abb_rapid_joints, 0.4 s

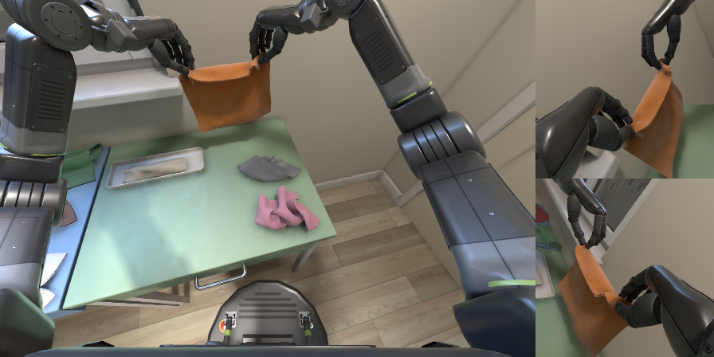R joints 88 15 -46 67 81 -64 -18, 651 18 1077, 21 37 -91, 47 78 42, 2, tips 19 43 122, 20 61 126, 4 60 125, -13 55 122, -28 57 110. L joints 72 40 -27 100 63 -75 8, 605 197 1075, 36 -22 -91, -78 46 -42, 0, tips 14 -43 122, 21 -57 125, 4 -57 124, -13 -52 122, -28 -55 109. Torso joints 216. Base. Head 0 48. Camera 130 1 1291, 58 0 -82, 0 -100 0
T_ROB_R: MoveAbsJ [87.7,15.2,-46.0,67.2,81.1,-63.8,-17.6], vmax, fine, tool0;
T_ROB_R: g_MoveTo 2.2;
T_ROB_R: Set_thumb [18.9,43.2,122.4];
T_ROB_R: Set_index [20.5,60.7,125.7];
T_ROB_R: Set_middle [4.1,60.3,125.2];
T_ROB_R: Set_ring [-12.8,55.3,122.1];
T_ROB_R: Set_little [-27.7,56.9,109.5];
T_ROB_L: MoveAbsJ [71.6,39.6,-27.4,99.6,62.6,-75.2,7.7], vmax, fine, tool0;
T_ROB_L: g_MoveTo 0.0;
T_ROB_L: Set_thumb [14.1,-42.6,121.8];
T_ROB_L: Set_index [20.7,-56.8,125.1];
T_ROB_L: Set_middle [3.8,-57.0,124.2];
T_ROB_L: Set_ring [-12.9,-52.3,122.0];
T_ROB_L: Set_little [-27.5,-54.6,109.5];
Set_torso [215.5];
Set_base [0.0,0.0,0.0];
Set_head [0.1,47.9];

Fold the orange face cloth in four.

T_ROB_R: g_MoveTo 0.0;
T_ROB_R: Set_thumb [16.8,52.5,118.9];
T_ROB_R: Set_index [20.2,50.6,122.5];
T_ROB_R: Set_middle [4.3,55.9,123.2];
T_ROB_R: Set_ring [-12.8,55.0,122.1];
T_ROB_R: Set_little [-27.5,57.6,109.5];
T_ROB_L: Set_thumb [16.5,-52.4,118.0];
T_ROB_L: Set_index [20.5,-49.2,122.5];
T_ROB_L: Set_middle [4.1,-53.9,122.8];
T_ROB_L: Set_little [-27.6,-54.5,109.5];
Set_head [0.2,48.0];
